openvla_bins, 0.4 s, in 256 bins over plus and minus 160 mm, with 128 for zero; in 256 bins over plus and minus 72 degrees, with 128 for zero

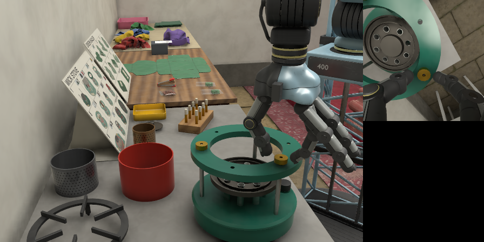R 197 56 698, 4 92 39, 85 17 -49, 35, tips 0 -31 176, 30 124 157, 0 28 178, -30 125 157. Base. Camera 540, -3 -92 -39

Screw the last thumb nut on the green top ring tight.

129 133 129 125 66 102 52 128 130 128 128 128 128 128 126 128 128 128 128 128 128 128
